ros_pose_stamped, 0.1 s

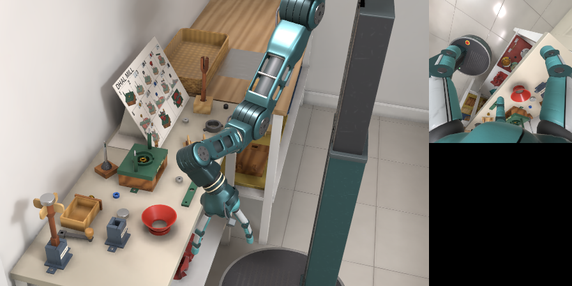R 192 461 187, 0 0 -100, 100 0 0, 148, tips 0 -84 153, 73 42 153, -73 42 153. Base. Camera -5 1495 1229, 17 -80 -58, -97 -23 4
pose: {position: {x: 0.1925, y: 0.4610, z: 0.1869}, orientation: {x: -0.707, y: -0.707, z: 0.000, w: 0.001}}
gripper: {position: 0.1478}
thumb: {thumb_x: 0.0000, thumb_y: -0.0842, thumb_z: 0.1525}
index: {index_x: 0.0727, index_y: 0.0420, index_z: 0.1526}
middle: {middle_x: -0.0727, middle_y: 0.0420, middle_z: 0.1526}
base: {forward: 0.0000, left: 0.0000, turn_left: 0.000}

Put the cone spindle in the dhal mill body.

pose: {position: {x: 0.1912, y: 0.4619, z: 0.1867}, orientation: {x: -0.707, y: -0.707, z: 0.000, w: 0.000}}
base: {forward: 0.0000, left: 0.0000, turn_left: -0.019}
